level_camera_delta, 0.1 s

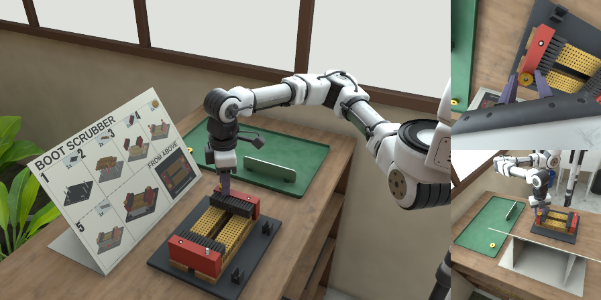R -13 625 782, 1 100 0, 12 0 -99, 36. Base. Camera 729, -1 55 83, 100 2 0

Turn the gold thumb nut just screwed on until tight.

R500500500500500500464 B500500500
